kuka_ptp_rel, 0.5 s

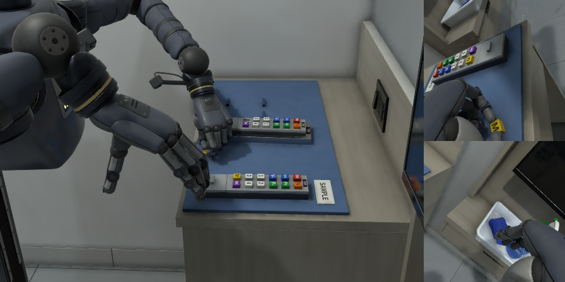R joints 102 104 -63 144 -85 87 -139, 319 -347 261, 0 0 -100, 100 0 0, 96, tips 15 -12 123, 21 106 124, 4 106 125, -13 107 122, -28 104 102. L joints 83 71 -108 129 78 -34 -10, 380 175 12, 2 -3 -100, -39 92 -3, 5, tips 18 -32 107, 18 -60 108, 6 -44 74, -10 -40 66, -21 -39 60. Torso joints 611. Base. Camera 403 -959 643, -1 89 -47, 100 0 -3

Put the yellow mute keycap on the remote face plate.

R: PTP_REL {A1 0.03, A2 0.08, A3 0.01, A4 0.02, A5 0.04, A6 -0.01, A7 -0.05}
L: PTP_REL {A1 0.24, A2 2.02, A3 2.70, A4 4.68, A5 -10.92, A6 -3.23, A7 18.32}
L: GRIP(0.0)
L: SET_thumb({thumb_x 0.0, thumb_y -3.1, thumb_z -1.4})
L: SET_index({index_x 0.2, index_y 2.7, index_z -1.5})
L: SET_middle({middle_x 0.1, middle_y 0.0, middle_z -5.4})
L: SET_ring({ring_x 0.0, ring_y 0.0, ring_z -5.4})
L: SET_little({little_x -0.1, little_y 0.1, little_z -3.4})
